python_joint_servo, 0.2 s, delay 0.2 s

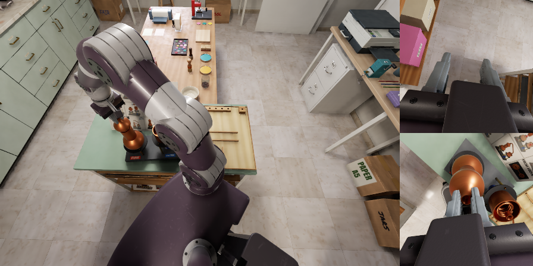R joints 0 18 22 92 0 41 1, 489 -190 312, 11 0 -99, -1 -100 0, 18. L joints 35 3 48 126 0 -42 1, 355 393 244, 58 40 -71, 58 -82 1, 52. Torso joints 838. Base. Head -55 60. Camera -20 -55 877, 28 -41 -86, -82 -57 0
right.servo_j([0.003, 0.322, 0.379, 1.608, -0.004, 0.723, 0.010])
right.gripper.move(0.018)
left.servo_j([0.611, 0.046, 0.844, 2.200, -0.008, -0.726, 0.012])
left.gripper.move(0.052)
torso.move(0.838)
base.move(0.000, 0.000, 0.000)
head.move(-0.968, 1.044)

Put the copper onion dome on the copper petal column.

right.servo_j([0.004, 0.337, 0.395, 1.611, -0.005, 0.690, 0.009])
right.gripper.move(0.000)
left.servo_j([0.611, 0.046, 0.844, 2.200, -0.007, -0.726, 0.012])
